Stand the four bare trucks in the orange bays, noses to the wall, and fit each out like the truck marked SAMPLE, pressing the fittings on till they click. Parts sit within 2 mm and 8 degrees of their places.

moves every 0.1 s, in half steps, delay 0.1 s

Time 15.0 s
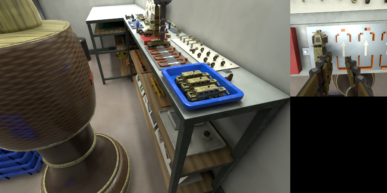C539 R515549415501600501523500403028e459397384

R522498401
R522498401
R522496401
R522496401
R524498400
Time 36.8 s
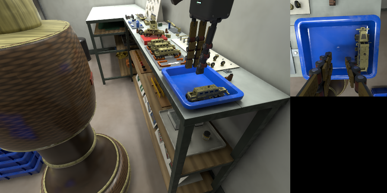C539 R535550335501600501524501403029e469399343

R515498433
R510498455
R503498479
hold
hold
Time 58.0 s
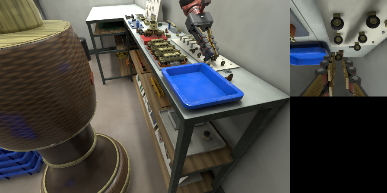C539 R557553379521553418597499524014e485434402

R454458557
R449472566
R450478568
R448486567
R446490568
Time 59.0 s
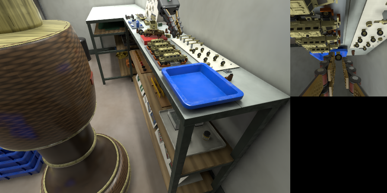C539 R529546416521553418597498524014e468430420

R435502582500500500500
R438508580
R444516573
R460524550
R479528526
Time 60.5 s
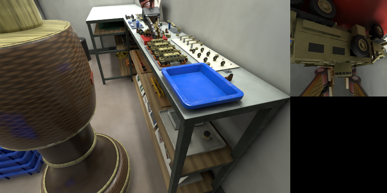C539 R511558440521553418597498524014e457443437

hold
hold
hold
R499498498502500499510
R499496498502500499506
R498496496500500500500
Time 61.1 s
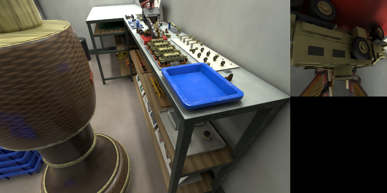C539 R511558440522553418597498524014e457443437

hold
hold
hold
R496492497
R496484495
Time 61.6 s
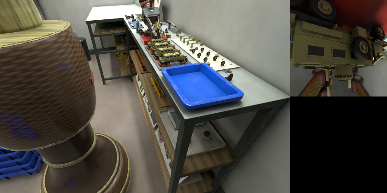C539 R511558440521553418597498524021e457443437

R492482493500500500489
R489488492
R491494495
hold
R499498498
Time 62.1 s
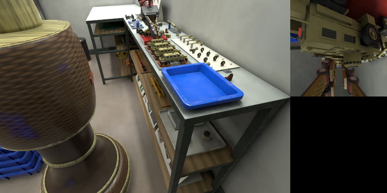C539 R509556439521553418597498524009e456441436

R498498496500500500490
R498496496
hold
hold
R499500498
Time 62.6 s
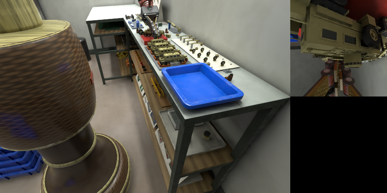C539 R509556439521553418597498524000e456441436

R498504496
R498508496
R497514495
R497516495
hold
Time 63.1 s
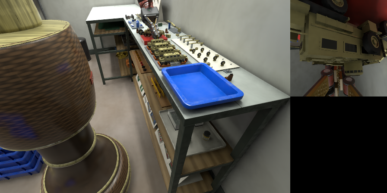C539 R509557439522552417597498524000e456443437

hold
R498492496
R500472496500500500500
R510456484
R523452469502500499521
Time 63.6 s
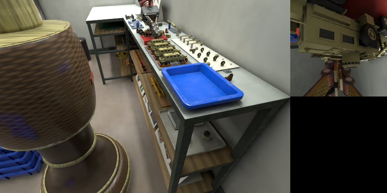C539 R510554439522551417597498524000e456441437

R542468449503500501500
R558486435
R568496428
R571498426500500500500
R572498424
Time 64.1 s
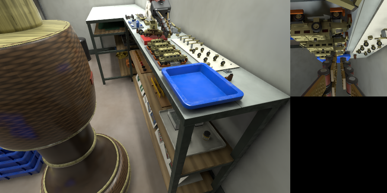C539 R527549421521553418597498524015e466434425

R571496422
R571496422500498500500
R572496424
R572496424500500500500
R572498424
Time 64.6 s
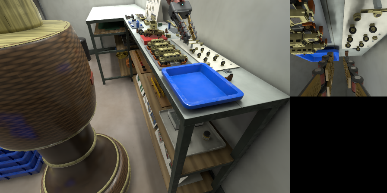C539 R547549401521553418597499524021e477434413

R571500422502498499500
R570502423
R569510427500498500500
R564520434
R543528455
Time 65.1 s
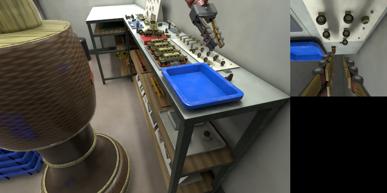C539 R567552381520554418597499524021e489439401

R519530475
R505518491
R501504497
R499498498502500499500
hold
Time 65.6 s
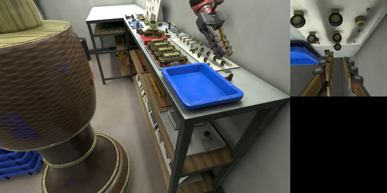C539 R570557378521553418597499524021e491443400

R499500498
R497512499
R497522499
R496524497
R499518498
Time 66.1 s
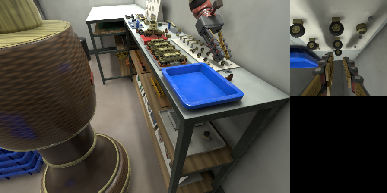C539 R570561378521554418597499524021e492446400

R498510496
hold
hold
R497496499500500500487
hold
R499496498
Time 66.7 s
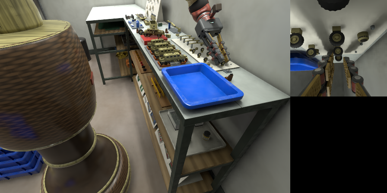C539 R570563378521554418597499524021e492448401

hold
hold
hold
hold
hold
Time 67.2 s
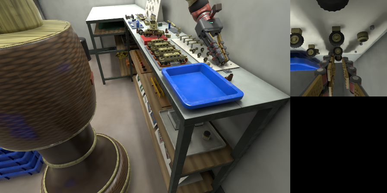C539 R570563378521554418597499524015e492448401

hold
hold
hold
hold
R497482499
R496466500
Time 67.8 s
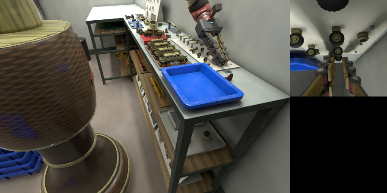C539 R570563378521554418597499524014e492447401

R483446510
R466438523
R452442538
R441458548
R434472553
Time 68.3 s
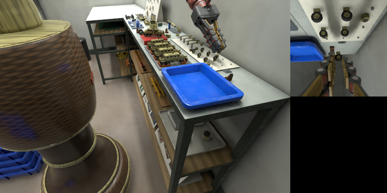C539 R563550383522554419597498525014e486436402

R432482557
R432488557
R429492556
R425494560501504502500
R422498564
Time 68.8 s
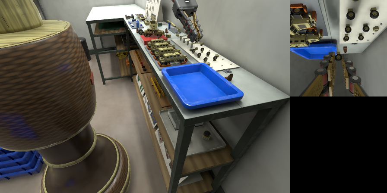C539 R545546399522554418597499525014e475429411

R419500567
R417502568
R419506567
R423516561498502501500
R445526542
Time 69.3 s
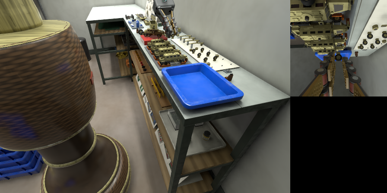C539 R523546417520554418597499524014e464429423

R471530523
R488520508
hold
R498498496
hold
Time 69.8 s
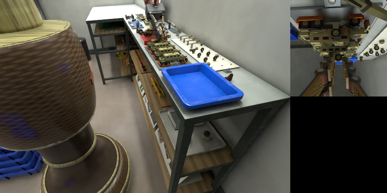C539 R515552424519553418597500523014e461433428

hold
hold
R499506498
R496514497502500499500
R496518497
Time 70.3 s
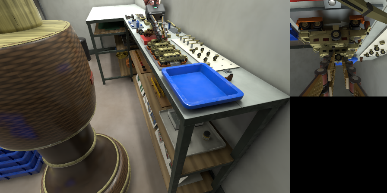C539 R515554424519553418597500523014e461434428

R499516498
R499512498
R499506498
R499502498
R499502498
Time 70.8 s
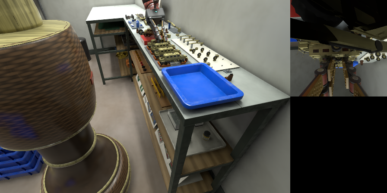C539 R515558424520554418597499523014e462437430

hold
hold
R499496498
R499494498
R499492498
hold
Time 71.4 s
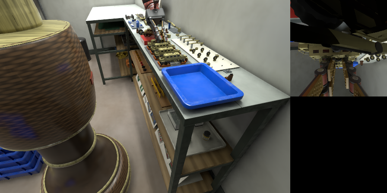C539 R515558424520554418597499523014e461437429

R496494497
hold
hold
hold
R501496497
hold
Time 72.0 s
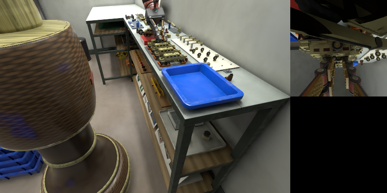C539 R515557424520554418597499523014e461437429

R498498496500498500500
R498500496
R499502498
R499502498
hold
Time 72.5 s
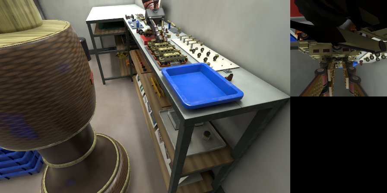C539 R515558424520554418597499524014e461437430

hold
hold
R499496498500500500510
R499496498500500500506
hold
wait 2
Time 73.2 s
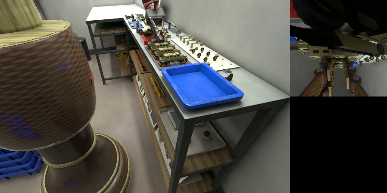C539 R515558424520554418597499524021e461437430

hold
R498496496
R496488495
R495482494500500500489
R492486493
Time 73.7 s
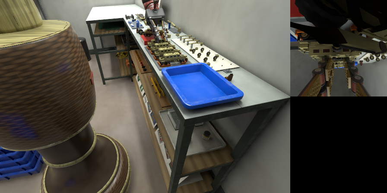C539 R515557424520554418597500524021e461437429

R490492494
R492496497
hold
R498498496500500500490
R498496496
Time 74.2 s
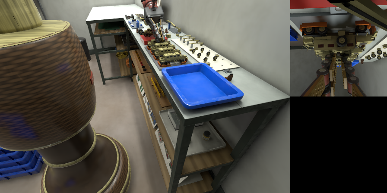C539 R514556423520554418597500524009e460435429

hold
hold
R499498498
R499502498
R498506496
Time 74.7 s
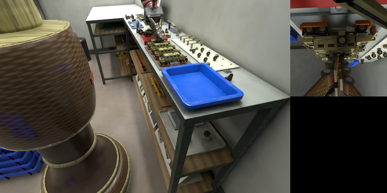C539 R514556423520554418597500524000e460435429

R496512495
R496516495
R497516495
hold
hold
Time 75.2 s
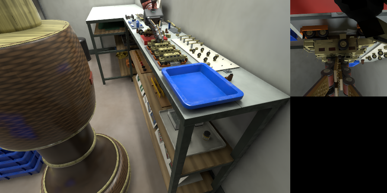C539 R513557423521553418597499524000e461437430

R499516494
R499520494
hold
hold
hold
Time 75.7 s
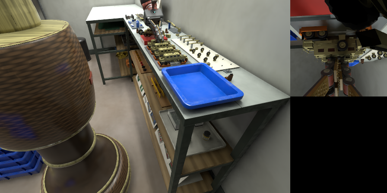C539 R513557423521552417597499524000e461438430

R497498495503500501500
R500476496500500500500
R508458489
R517450479502500499521
R535464461
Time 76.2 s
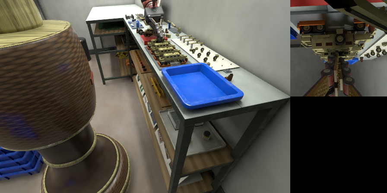C539 R515554423521551417597499524000e460435429

R555484447
R567496441501500502500
R573498439
R572498437
R571498435
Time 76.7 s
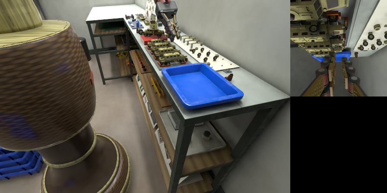C539 R532549408520553417597499523020e471431417

R571500435502498499500
R571504435
R568512439
R561522447500500500500
R541528465
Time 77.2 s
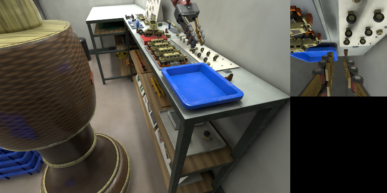C539 R552552391520553418597499523021e482436407

R519528484502498499500
R504516494
hold
hold
hold
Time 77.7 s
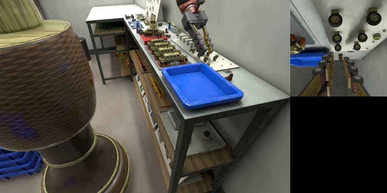C539 R556557388520554418597499524021e485439406

R499512498
R500524500
R499526498
R499518498
R496508497
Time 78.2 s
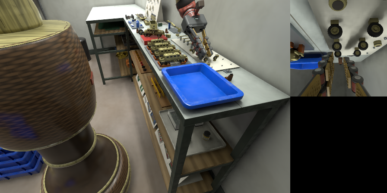C539 R556562388520554418597499524021e486444407

hold
hold
R499496498500500500487
hold
R499498498
